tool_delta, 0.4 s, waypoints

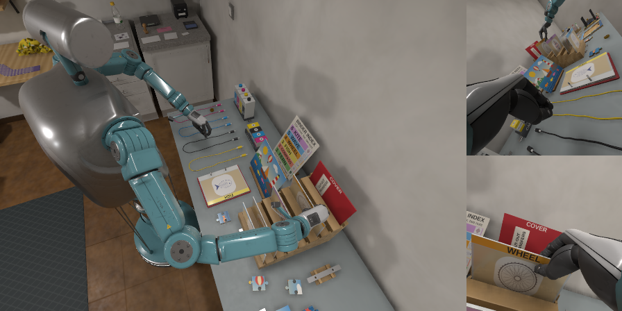R 293 766 329, 26 82 51, 91 -38 14, 1, tips 15 36 125, 21 52 125, 4 52 126. L -132 899 795, 32 93 -19, -80 37 47, 0, tips 13 -39 123, 21 -48 125, 4 -49 125. Base. Camera 1020, 1 80 59, 100 -1 0

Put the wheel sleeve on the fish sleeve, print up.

R503503494504500500499t504531485i498480489m501490494 L500500500t501496499i500497500m500500500 B500500500
